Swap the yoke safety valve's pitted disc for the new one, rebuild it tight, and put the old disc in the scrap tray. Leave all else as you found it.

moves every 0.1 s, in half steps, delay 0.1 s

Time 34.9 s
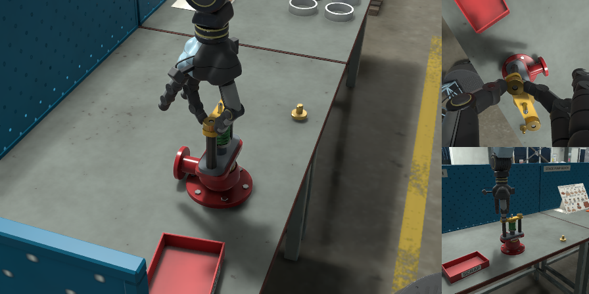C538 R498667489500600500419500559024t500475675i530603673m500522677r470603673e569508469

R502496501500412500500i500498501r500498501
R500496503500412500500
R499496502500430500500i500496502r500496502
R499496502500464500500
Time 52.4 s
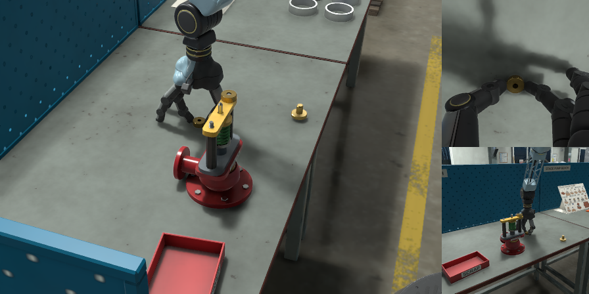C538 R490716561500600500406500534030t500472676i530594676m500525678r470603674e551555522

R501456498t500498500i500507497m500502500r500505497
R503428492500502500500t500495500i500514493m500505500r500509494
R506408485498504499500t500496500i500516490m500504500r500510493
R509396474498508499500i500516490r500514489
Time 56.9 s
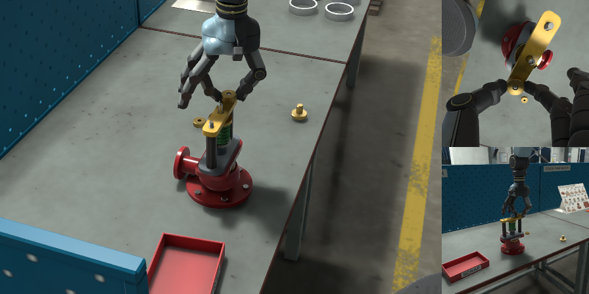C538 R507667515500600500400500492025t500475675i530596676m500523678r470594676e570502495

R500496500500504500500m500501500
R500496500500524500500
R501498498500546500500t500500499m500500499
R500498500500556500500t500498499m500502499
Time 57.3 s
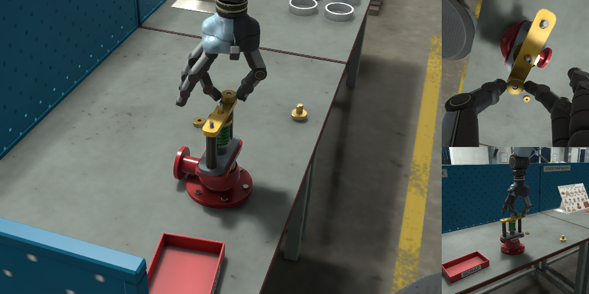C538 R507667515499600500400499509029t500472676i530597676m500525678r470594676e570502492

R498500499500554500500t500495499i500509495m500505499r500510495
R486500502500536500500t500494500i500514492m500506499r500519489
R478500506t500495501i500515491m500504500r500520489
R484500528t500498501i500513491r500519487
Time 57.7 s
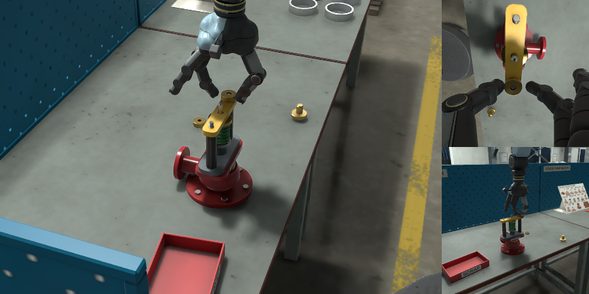C538 R505667515500600500406500534042t500465675i530609669m500530677r470610668e569504488

R503498547i500510492m500500501r500512491
R535500533t500505500i500509492r500509493
R558500498t500506499i500509493m500499500e520474500
R539500467
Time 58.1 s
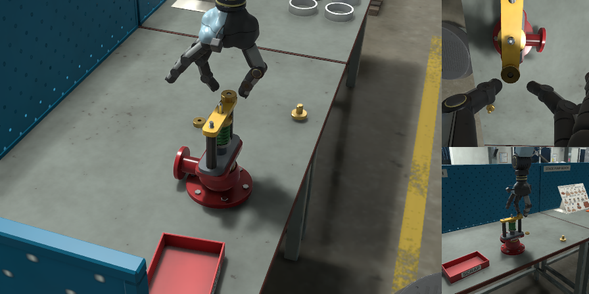C538 R510667520500600500406500534041t500466676i530621660m500530678r470624658e571502492

R503498455t500502500i500504497r500501499
R481500449
R478502442m500494499
R463500465m500492499
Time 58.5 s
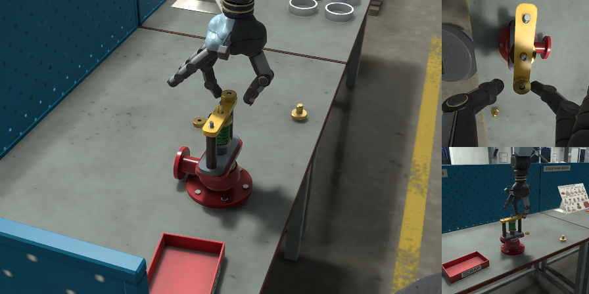C538 R509667510499600500406499534044t500468676i530625657m500535679r470625657e571502485

R443498503m500492499
R461500533m500498500
R497500545m500501500
R520498554
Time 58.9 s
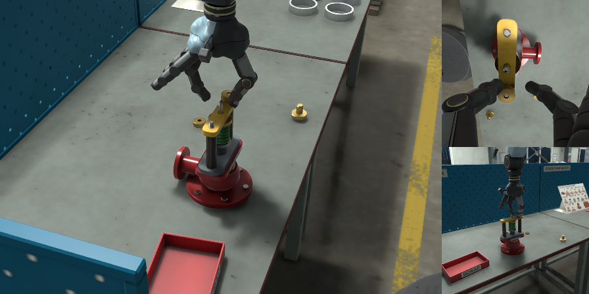C538 R503667512500600500406500534040t500465677i530625657m500528678r470625657e569505486

R520498564t500504499
R536500539t500507499
R557500497t500507498
R541498465t500503499
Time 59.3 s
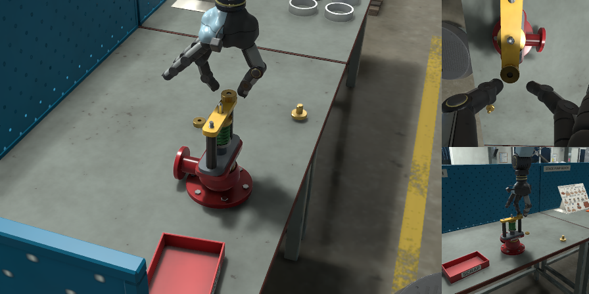C538 R510667520500600500406500534038t500468676i530625657m500530678r470625657e571502492

R502498457t500501500
R481502449t500499501e495508456
R480502440m500495499e494510454
R465498464t500499500m500493499e489520472
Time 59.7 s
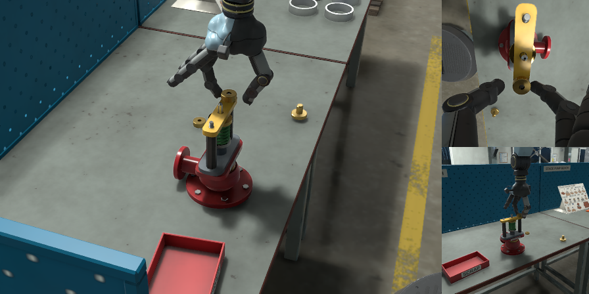C538 R509666510500600500406500534043t500468676i530625657m500534679r470625657e571502485

R444498506m500493499e480530497
R459502535m500498500e484522515
R496502542
R519498551m500501500
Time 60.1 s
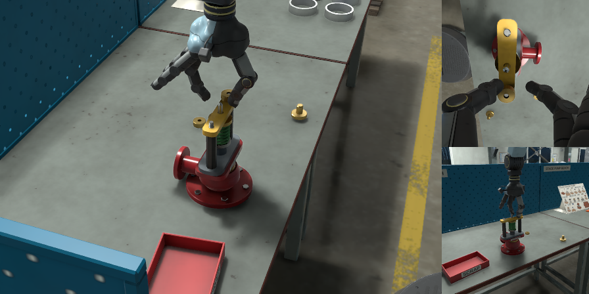C538 R503666512500600500406500534041t500465676i530625657m500529678r470625657e569505486

R522498564t500504500
R536500539t500506499
R556500499t500507499
R539498467t500503499
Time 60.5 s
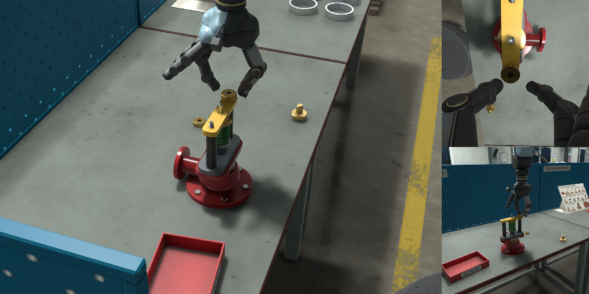C538 R510666520500600500406500534038t500468676i530625657m500529678r470625657e571502491

R504498458t500501500
R481502449t500499500
R478502439
R463500463m500493499
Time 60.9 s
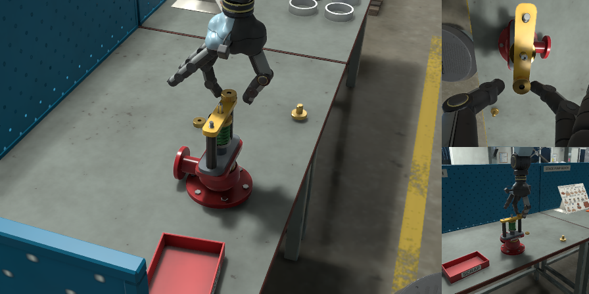C538 R509666510499600500406499534042t500469676i530625657m500534679r470625657e571502485

R445498504m500493499
R461500536m500498500
R499500539
R528498526t500501500m500501500
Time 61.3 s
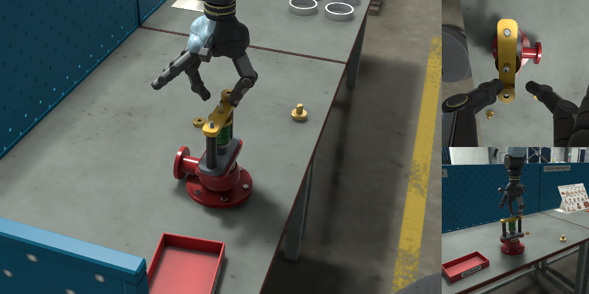C538 R503666512500600500406500534041t500465676i530625657m500529678r470625657e569505486

R533500517
Rt500504500
R507500498t500502500
Rt500501500
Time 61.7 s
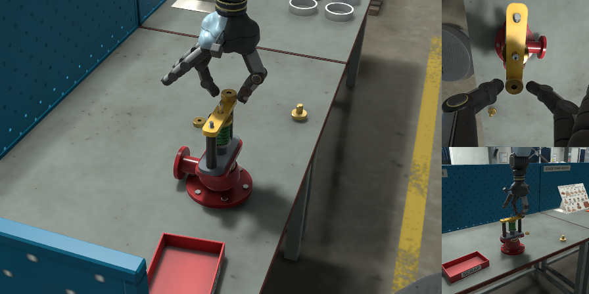C538 R507666514499600500406499534038t500468676i530625657m500529678r470625657e570503488

hold
R499500502e498504493
R488500503
R478500506
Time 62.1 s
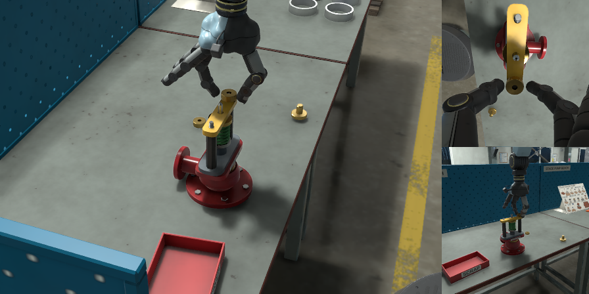C538 R506666514500600500406500534038t500468676i530625657m500529678r470625657e570503487

R484500528
R501500546500500500500
R533500532t500506499
R556500499t500507498
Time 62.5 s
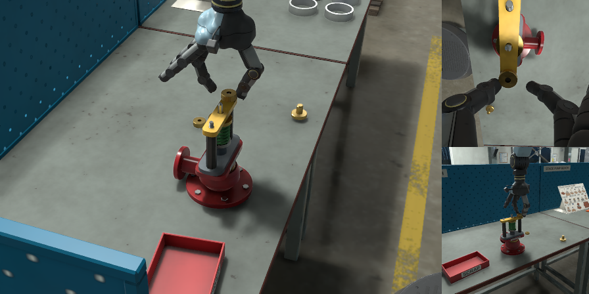C538 R507667520500600500406500534040t500466676i530625657m500529678r470625657e570504491

R541498468t500503499
R504498458t500501500
R481500449t500499500
R478502439m500495499
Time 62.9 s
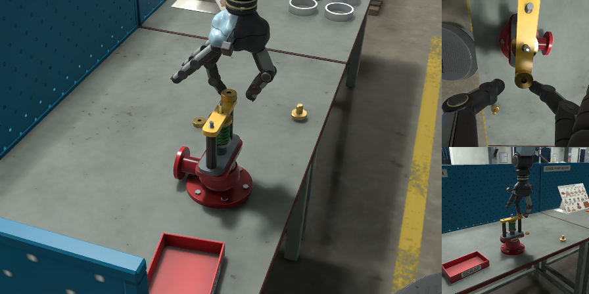C538 R510666514500600500406500534044t500469676i530625657m500536679r470625657e571501487

R463500463m500492499
R443498503m500492498
R459500535m500498499
R497500545m500501500e495504524
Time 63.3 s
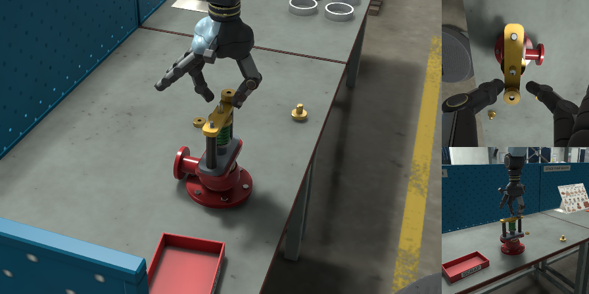C538 R502666511501600500406500534037t500467676i530625657m500528677r470625657e569505485

R518498553t500501500e502494531
R521498563e503494537
R536500539t500507499
R556500499t500507499
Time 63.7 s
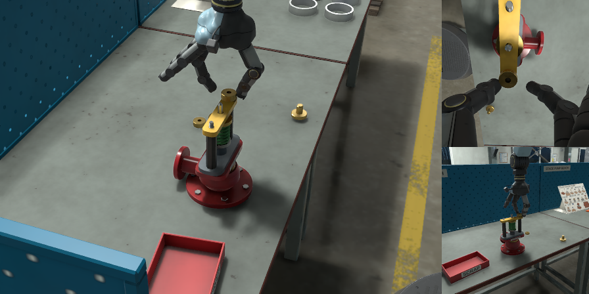C538 R507666521500600500406500534040t500466676i530625657m500530678r470625657e570503491

R541498465t500503500
R503498455t500501500
R481502449t500499500
R480502440m500495499
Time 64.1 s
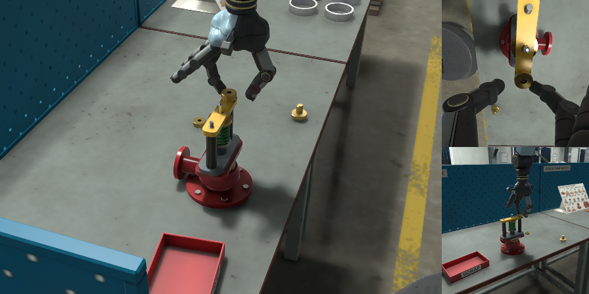C538 R510666514500600500406500534043t500469676i530625657m500536679r470625657e572501487

R463500465m500492499
R443498503m500492499
R459500535m500498500
R498500543m500501500
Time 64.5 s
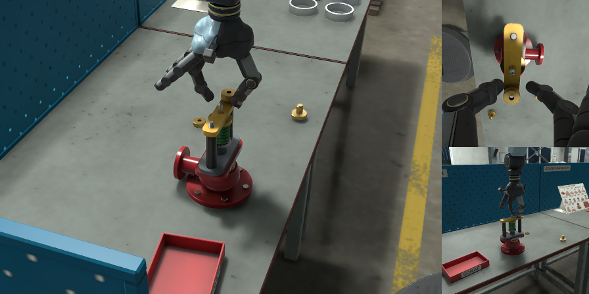C538 R502666511501600500406500534038t500467676i530625657m500528678r470625657e569505485

R521498553
R521500563t500504499
R536500539t500506499e512482521
R556500499t500507499e520472500
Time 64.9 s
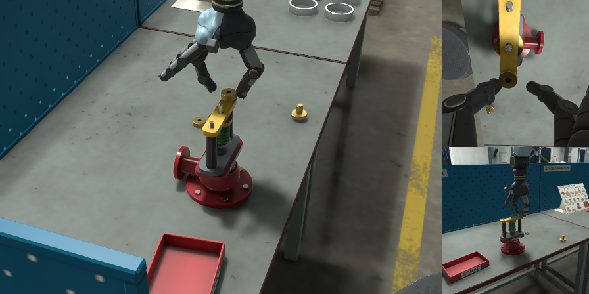C538 R507666521500600500406500534040t500466676i530625657m500530678r470625657e570503491

R541498465t500503500e514480481
R504498458t500501500e503496472
R481502449t500499500e499506462
R480502440m500495499e497508460
